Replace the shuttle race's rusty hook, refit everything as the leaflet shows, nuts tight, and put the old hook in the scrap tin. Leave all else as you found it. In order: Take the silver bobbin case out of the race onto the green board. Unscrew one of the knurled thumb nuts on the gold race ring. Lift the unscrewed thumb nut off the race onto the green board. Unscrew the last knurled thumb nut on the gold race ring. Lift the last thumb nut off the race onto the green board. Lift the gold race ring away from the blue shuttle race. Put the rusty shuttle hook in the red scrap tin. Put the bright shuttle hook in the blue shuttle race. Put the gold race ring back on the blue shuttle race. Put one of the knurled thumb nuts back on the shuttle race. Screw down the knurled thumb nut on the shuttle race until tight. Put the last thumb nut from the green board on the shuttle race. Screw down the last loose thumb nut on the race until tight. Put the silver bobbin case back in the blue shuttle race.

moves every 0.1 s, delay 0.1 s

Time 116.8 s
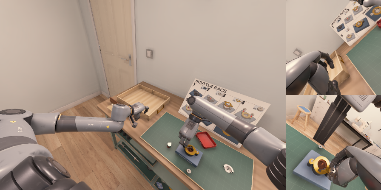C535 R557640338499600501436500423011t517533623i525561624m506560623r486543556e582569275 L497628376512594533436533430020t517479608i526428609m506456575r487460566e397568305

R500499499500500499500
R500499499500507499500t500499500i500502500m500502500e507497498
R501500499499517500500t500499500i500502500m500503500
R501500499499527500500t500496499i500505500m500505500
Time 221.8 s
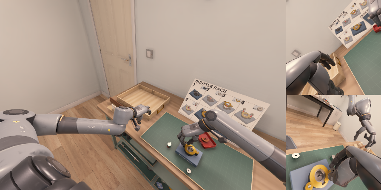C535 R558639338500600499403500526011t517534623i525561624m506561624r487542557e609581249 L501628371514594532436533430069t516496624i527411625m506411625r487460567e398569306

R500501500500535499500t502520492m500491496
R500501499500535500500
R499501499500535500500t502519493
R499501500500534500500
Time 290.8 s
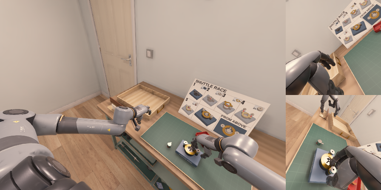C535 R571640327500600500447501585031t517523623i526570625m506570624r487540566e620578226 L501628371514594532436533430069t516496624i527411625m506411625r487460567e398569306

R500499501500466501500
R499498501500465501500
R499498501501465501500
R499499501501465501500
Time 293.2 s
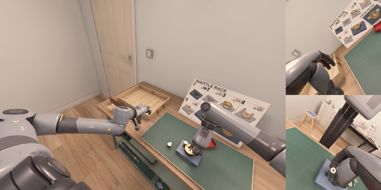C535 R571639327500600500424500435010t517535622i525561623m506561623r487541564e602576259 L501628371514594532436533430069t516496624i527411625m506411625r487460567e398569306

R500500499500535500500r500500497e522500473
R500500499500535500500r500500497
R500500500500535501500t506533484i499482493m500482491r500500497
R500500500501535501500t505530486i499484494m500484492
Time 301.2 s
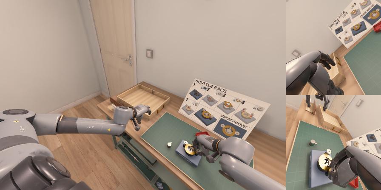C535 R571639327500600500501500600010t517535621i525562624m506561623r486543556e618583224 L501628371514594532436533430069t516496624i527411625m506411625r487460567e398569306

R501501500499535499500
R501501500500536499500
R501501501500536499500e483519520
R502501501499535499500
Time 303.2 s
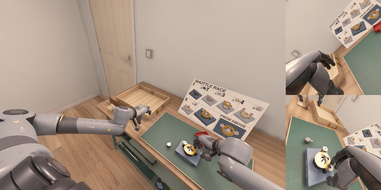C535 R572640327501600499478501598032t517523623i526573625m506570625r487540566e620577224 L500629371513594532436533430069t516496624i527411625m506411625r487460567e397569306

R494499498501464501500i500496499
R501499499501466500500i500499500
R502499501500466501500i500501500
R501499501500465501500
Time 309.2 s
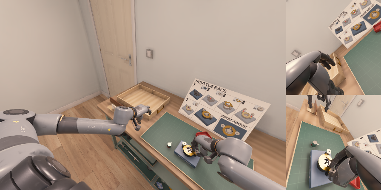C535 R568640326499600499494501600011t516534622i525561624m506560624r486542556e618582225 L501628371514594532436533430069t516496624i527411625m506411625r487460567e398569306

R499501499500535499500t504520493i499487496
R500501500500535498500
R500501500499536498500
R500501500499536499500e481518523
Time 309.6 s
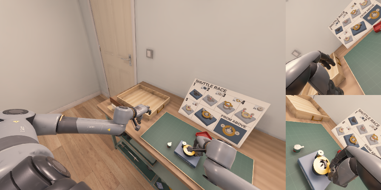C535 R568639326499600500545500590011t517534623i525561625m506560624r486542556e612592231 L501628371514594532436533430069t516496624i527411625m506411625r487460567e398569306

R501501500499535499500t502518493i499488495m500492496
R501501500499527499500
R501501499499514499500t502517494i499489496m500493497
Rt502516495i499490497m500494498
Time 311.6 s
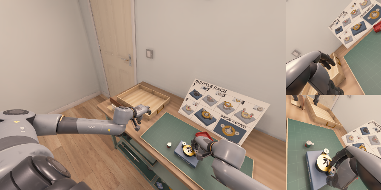C535 R568640326501600500489500599030t517523623i526570624m506569624r487540566e620578225 L501628371514594532436533430069t516496624i527411625m506411625r487460567e398569306

R501499500500466501500
R502499500500466501500
R502499501500466501500
R501499502500466500500
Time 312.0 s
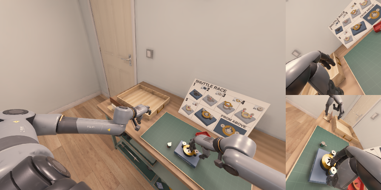C535 R569640326501600499442501581031t517523623i526570624m506570624r487540567e622567230 L501628371514594532436533430069t516496624i527411625m506411625r487460567e398569306

R500499501500466500500
R500499501500466501500
R499500500500465501500
R499500500500465501500
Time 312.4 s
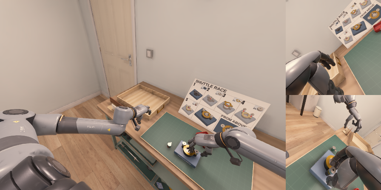C535 R569640326500600500409500542031t517523623i526570624m506570624r487540567e619568238 L501628371514594532436533430069t516496624i527411625m506411625r487460567e398569306

R499500500499466500500
R500499501499466500500
R500499501499465500500
R500500501499465500500e480500530
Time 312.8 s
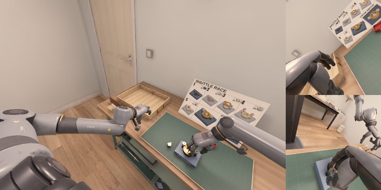C535 R568640326499600500401499486031t517523623i526570624m506570624r487540567e612572249 L501628371514594532436533430069t516496624i527411625m506411625r487460567e398569306

R499500500500465499500
R499499500500466499500
R500500500500466499500
R500500501499465499500
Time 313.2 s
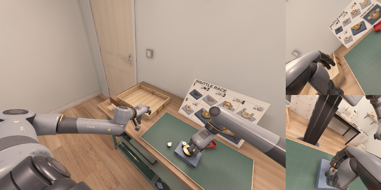C535 R568640326499600500417500444031t517523623i526570624m506570624r487540567e603572260 L501628371514594532436533430069t516496624i527411625m506411625r487460567e398569306

R500500501499472499500t500504500i500495500m500495500e481496519
R500500500500486499500t500510500i499490500m500490500
R501500500500495499500t500504500i500498500m500498500
R501500499500499500500t501518496i499492498m500492497r500500498
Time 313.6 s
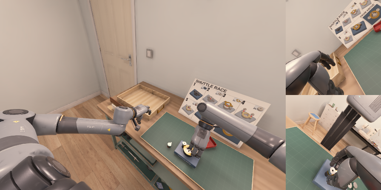C535 R568640326500600500439500421019t517529623i525564625m506563625r487540567e598571265 L501628371514594532436533430069t516496624i527411625m506411625r487460567e398569305

Rt500501500i500496500m500497500r500500501
Rt500496501i500497501r500500501
Rt501507498i500498499m500497499r500500501
R500500500500508500500t503526490i499490496m500490495r500500497
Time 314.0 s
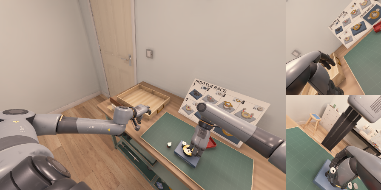C535 R568640326500600500440500420016t517530623i525562625m506561625r487540567e598571265 L501628371514594532436533430069t516496624i527411625m506411625r487460567e398569306

R501500500500522500500t505539481i499482492m500484490
R500500499500532500500m500484491r500500497
R500500499500535500500t506537481i498479491m500482491r500500497e522498476
R500499499500535500500t505535482i498480492r500500497
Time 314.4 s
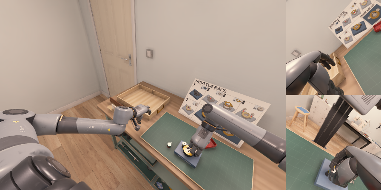C535 R568640326500600500416500445010t517534622i525561624m506560623r487540564e605571258 L501628371514594532436533430069t516496624i527411625m506411625r487460567e398569306

R499500499500535500500t505533484i498481492m500484492r500500497
R500500499500535500500t505530486i499483493m500485493r500500497
R500500499500535500500t504527488i499486494m500487494
R500500499501535500500t504524490i499487495m500489495r500501497
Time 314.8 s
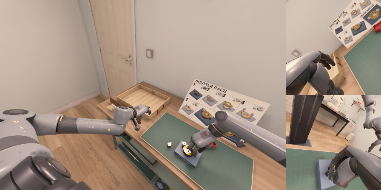C535 R568640326500600499400500495010t516534622i525561624m506560623r487540560e614571246 L501628371514594532436533430069t516496624i527411625m506411625r487460567e398569306

R500500499501535500500t504522492i499488496m500490496e516491472
R500500499500535500500t504521492
R500500500500535500500i499489496r500501499
R500500499500535500500t503520493m500491496
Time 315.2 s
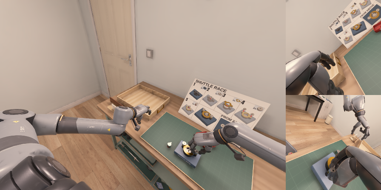C535 R568640326500600499414501551011t517534623i525562624m506560624r487542557e620567235 L501628371514594532436533430069t516496624i527411625m506411625r487460567e398569306

R500500499500534500500r500501499
R500500499500534500500t502519493
R499501499500534500500
R499501499500535500500
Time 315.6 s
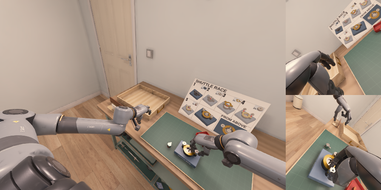C535 R568640326500600499450501587011t517534623i525561624m506560624r486543556e622568228 L501628371514594532436533430069t516496624i527411625m506411625r487460567e398569306

R499501499500535499500t502521492i499488496m500490496
R499501499500535499500
R499501500500535499500t503522491m500489495
R499501500500536499500e490523508
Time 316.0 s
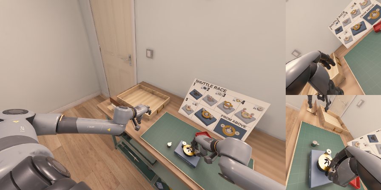C535 R568639326499600500494500600011t516534623i525562624m506560624r486543556e619579226 L501628371514594532436533430069t516496624i527411625m506411625r487460567e398569306

R500501500499536499500t503521492
R500501500499536499500
R500501501499535499500
R501501501499535498500
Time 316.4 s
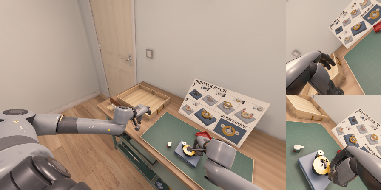C535 R568640326499600500551500586011t517534623i525561624m506560624r486543556e614588232 L501628371514594532436533430069t516496624i527411625m506411625r487460567e398569306

R501501501499536498500e479518525
R501501501499529499500t502511497i500494498m500495498
R501501500499515499500t500501500i500501500m500501500
R501501500499503499500t500499500
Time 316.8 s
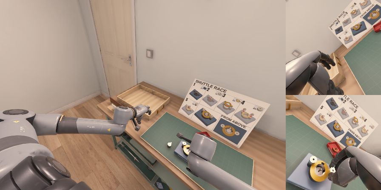C535 R568640326499600501579500561012t516533623i525561624m506560624r486543556e607594239 L501628371514594532436533430069t516496624i527411625m506411625r487460567e398569306

R501501500499496499500i500502500m500502500
R501501499499487500500t500499499i500502500m500502500
R500501499500475500500t500498499i500503500m500503500
R500501499500468500500t500492500i501507500m500508500r500499504e519482480
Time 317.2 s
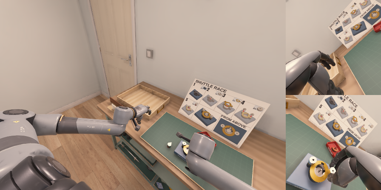C535 R568640326500600500571500571016t516531623i525564624m506563624r486543556e611591236 L501628371514594532436533430069t516496624i527411625m506411625r487460567e398569306

R501500498500466501500i500505500r500498506
R501499499500465501500r500497507
R500499499500465501500m500502501r500499506
R500499499500466501500r500500504
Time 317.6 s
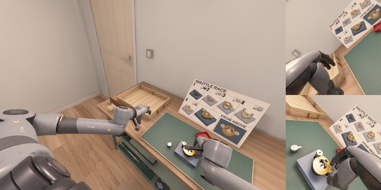C535 R568640326501600500527500596030t516524623i526569624m506570624r487540563e617583228 L501628371514594532436533430069t516496624i527411625m506411625r487460567e398569306

R500499500500466501500i500501500e511475492
R500500500501466501500r500500502
R501499500501466501500r500500501
R502499500500466501500
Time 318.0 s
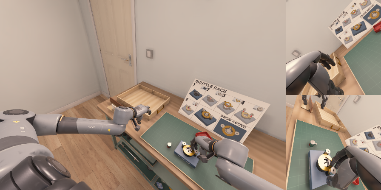C535 R568640326501600500477500597031t516523623i526570624m506570625r487540566e621573226 L501629371514594532436533430069t516496624i527411625m506411625r487460567e398569306

R502499501500466501500
R502499501500466501500
R502499501500466500500
R501499501500466500500
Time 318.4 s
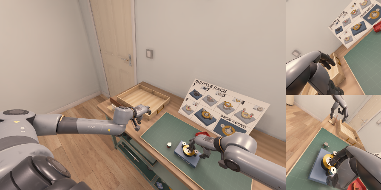C535 R569640326501600500428501569031t516523623i526570624m506570625r487540567e621563233 L501629371514594532436533430069t516496624i527411625m506411625r487460567e398569306

R499499501500466500500
R499499501499466501500
R499500500499465501500
R499500500499465501500
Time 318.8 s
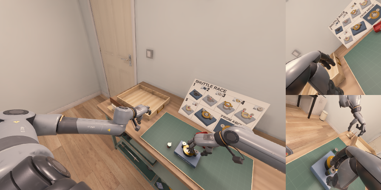C535 R568640326500600500403500525031t516523623i526570624m506570625r487540567e617567241 L501629371514594532436533430069t516496624i527411625m506411625r487460567e398569306

R499500501499466500500
R499499501499466500500
R500499500500465500500e481502529
R500500500500472499500t501504501i500496501m500494500
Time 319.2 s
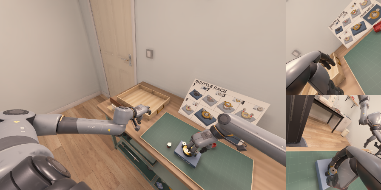C535 R568640326499600500403499474031t516523623i526570624m506570625r487540567e610570252 L501629371514594532436533430069t516496624i527411625m506411625r487460567e398569306

R500500500499485499500t501510501i499490501
Rt500510500i499490500m500494499
R500499500500499500500t500505500m500494500
Rt500503499i500496499m500498499
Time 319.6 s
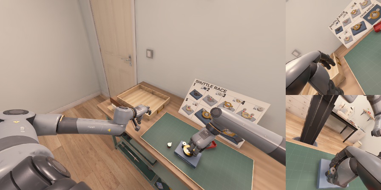C535 R568640326500600499408500462016t517531624i525562625m506564625r487540567e608570256 L501629371514594532436533430069t516496624i527411625m506411625r487460567e398569306

Rt501512496i499492497m500494498r500500498
R500500500t502518493i499489496m500493496r500500497
R500500500500508500500t501513496i499491497m500495498
R500499500500521500500t502515495i499490497m500494498r500500497
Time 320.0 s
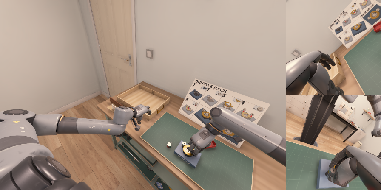C535 R568640326500600500405500469012t517533623i525561625m506561624r487540564e608570254 L501629371514594532436533430069t516496624i527411625m506411625r487460567e398569306

R500499500500530500500t503520493i499488496m500492497r500500497
R500499500500533500500t503523491i499486495m500491496e518493474
R500499500500534500500t503520492i499488495m500492496r500500497
R500499500500534500500t503519493i499488496m500493497
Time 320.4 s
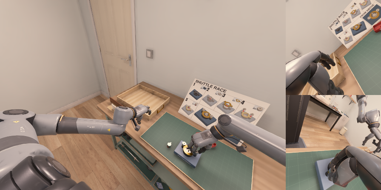C535 R568640326500600499401500512011t517534623i525561625m506561624r487540561e615568244 L501628371514594532436533430069t516496624i527411625m506411625r487460567e398569306

R500499500501533500500t503520492i499487495m500492496r500501497
R500499500501533500500t503522491i499486495m500491496
R501499500500534500500t503523491r500501498e509484482
R501499500500534500500t503522491r500501498
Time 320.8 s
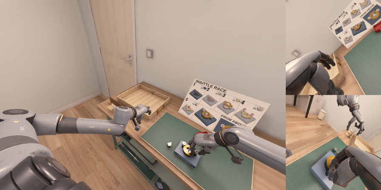C535 R568640326500600499419501558011t517534623i525561625m506561624r487541558e620563235 L501628371514594532436533430069t516496624i527411625m506411625r487460567e398569306

R500499500500533500500
R499499500500533500500t503521492m500492496r500501499
R499500500500533500500t503520492
R500500499500533500500t504520493i499487496 L501500499
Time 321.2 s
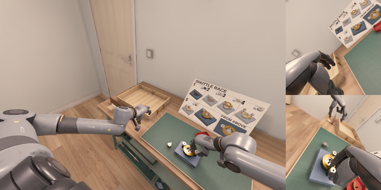C535 R568640326500600499456501590011t516534623i525561625m506561623r486542556e622565229 L501629371514594532436533430069t516496624i527411625m506411625r487460567e398569306

R499500500500534500500t504519493i499488496m500492497 L500500500
R499500500500534499500t504516494i499489496m500493497
R500500500500534499500t505518494i499488496m500492497
R501500500500534499500i499490496
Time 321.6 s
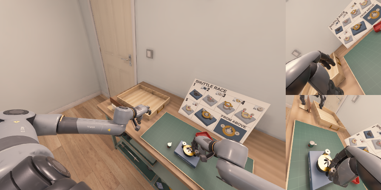C535 R568640326499600500511500599011t515534623i525560625m506562624r486543556e620577227 L501629371514594532436533430069t516496624i527411625m506411625r487460567e398569306

R501500500500526499500t505512496i499493497m500494497e493514510
R501500500500513499500
R502500499t505514495i499492497m500492497 L501499499
Rt506521493i499489497m500489496
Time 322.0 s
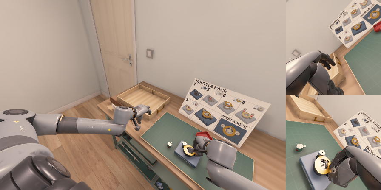C535 R568640326500600500528500596011t516533623i525560624m506562624r486543556e618580230 L501628371514594532436533430069t516496624i527411625m506411625r487460567e398569306

Rt507529487i499485494m500485493
R502500499499506500500t507530487i499484494
R502500499499517500500t506528488
R502500499500519500500t506526489i499486494m500487494
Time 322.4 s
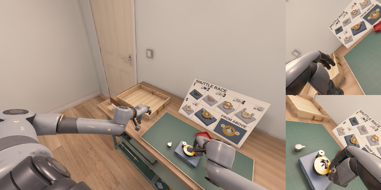C535 R568640326500600500538500592010t515534623i525559624m506562624r486543556e617582231 L501628371514594532436533430069t516496624i527411625m506411625r487460567e398569306

Rt507524490i499487495m500488495
R503500499499503499500t507521492i499489496m500489496
Rt507520493i499490496m500490496
Rt507519493
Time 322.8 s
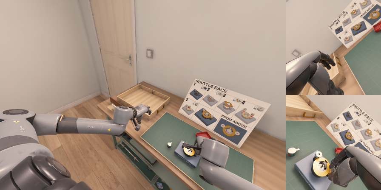C535 R568640326500600500547500588011t516534623i525559624m506562624r486543556e616584233 L501628371514594532436533430069t516496624i527411625m506411625r487460567e398569306

R503501499500507500500t506517494i499491497m500491496
R503501499500518500500t506516494
R502500500499526500500t505517494e487511517
R503501500499529499500
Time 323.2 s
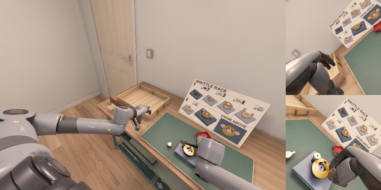C535 R568640326499600500565500576010t518534623i525558624m506562624r486543556e612587237 L501628371514594532436533430069t516496624i527411625m506411625r487460567e398569306

R503501499499524499500t501508498i500496499m500495498
R504500497499513499500t498499500i500503501m500499500
R504500496499503499500t499499500i500504501m500501500
R503501496499496500500t499498500i500504500m500501500
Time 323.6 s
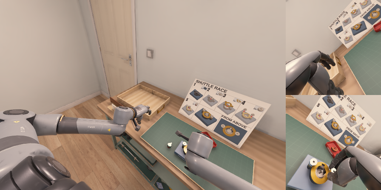C535 R568640326500600500580500560013t519532623i525560625m506563624r486543556e609590241 L501629371514594532436533430069t516496624i527411625m506411625r487460567e398569305

R502501497499486500500t499499500i500503500m500502500
R501501499500474500500t499498500i500502500m500503500
R499501499500466501500t499493500i501508500m500507500r500499504e519481480
R499501498500464501500t499492500m500505500r500498506
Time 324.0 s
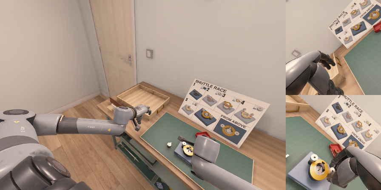C535 R568640326501600500551500586024t517527623i525567625m506568624r487542558e614585235 L501628371514594532436533430069t516496624i527411625m506411625r487460567e398569306

R499500499500464501500t499494500r500498508
R499500499500465501500t500498500i500502500
R499500499500464502500r500500504
R500499499500464502500e510474491
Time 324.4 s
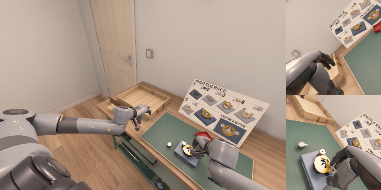C535 R568640326500600500502500600031t517523623i526570625m506570624r487540565e620578228 L501628371514594532436533430069t516496624i527411625m506411625r487460567e398569306

R500499499500464501500r500500502
R500500499500465501500
R501500500500465501500
R501499501500465501500
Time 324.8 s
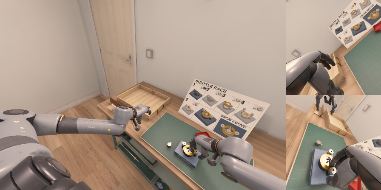C535 R568640326501600499457501590031t517523623i526570625m506570624r487540567e622566229 L501628371514594532436533430069t516496624i527411625m506411625r487460567e398569306

R502499502501466501500
R501499502501466501500
R500498501501472501500t500505500i499494500m500495500
R498498500500484501500t500511500i499489500m500490500
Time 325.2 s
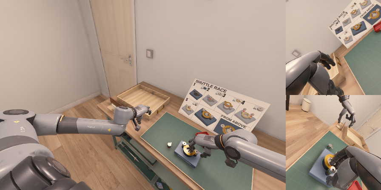C535 R568640326500600500419500558026t517525623i525567625m506567624r487540567e621560235 L501628371514594532436533430069t516496624i527411625m506411625r487460567e398569306

Rt500510498i500495499m500496499r500500499
Rt500499500i500498500m500499500r500500499
Rt500497501i500499500m500497501r500500501
Rt501514496i499490498m500492498r500500499
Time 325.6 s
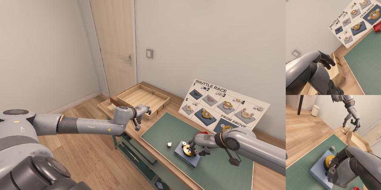C535 R568640326500600500418500557019t517529623i525564625m506564624r487540566e620560236 L501628371514594532436533430069t516496624i527411625m506411625r487460567e398569306

Rt503532488i499482494m500485493r500500497
R501500500500499500500t505540479i498478490m500481489r500500497
R501499500500501500500t504532485i499483493m500485493r500500497
R501499501500513500500t504530487i499482493r500500497
